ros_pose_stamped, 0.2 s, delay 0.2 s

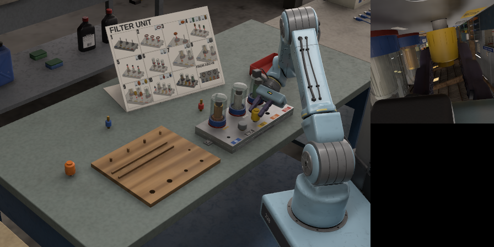R 76 -445 919, 73 41 -54, -49 87 0, 28. Base. Camera 802 1040 1918, -26 -80 -55, -96 29 4
pose: {position: {x: 0.0763, y: -0.4449, z: 0.9191}, orientation: {x: -0.225, y: 0.848, z: 0.121, w: 0.465}}
gripper: {position: 0.0277}
base: {forward: 0.0000, left: 0.0000, turn_left: 0.000}

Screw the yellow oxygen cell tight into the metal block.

pose: {position: {x: 0.0767, y: -0.4454, z: 0.9156}, orientation: {x: -0.225, y: 0.848, z: 0.121, w: 0.465}}
gripper: {position: 0.0198}
base: {forward: -0.0002, left: -0.0001, turn_left: 0.000}
